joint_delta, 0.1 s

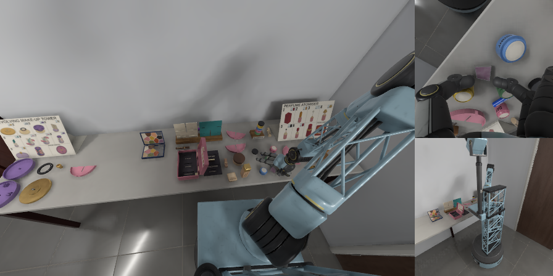R joints 54 41 12 135 133 3 136, 434 -288 826, 20 4 -98, 68 71 17, 35, tips 0 -30 158, 30 125 157, 0 28 160, -30 125 157. Torso joints 559. Base. Camera 16 199 1705, 63 -3 -78, -5 -100 0

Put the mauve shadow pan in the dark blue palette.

R492506491499499508497499t500500500i500500500m500500500r500500500 B500500500
